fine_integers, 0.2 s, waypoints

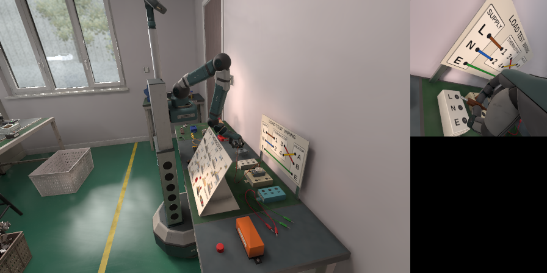R 339 -294 916, 22 -21 -95, 60 -74 31, 0, tips 18 36 106, 19 58 108, 6 45 63. Base. Camera -171 -1275 1491, 26 88 -40, 95 -30 -4
33919,-29390,91593,26909,9568,2061,16,1828,3631,10595,1904,5776,10755,629,4519,6254,0,0,0

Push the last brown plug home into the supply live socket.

34741,-30877,92312,25125,11881,-321,47,1866,3957,10451,1951,5438,10596,626,4521,6244,0,0,-1
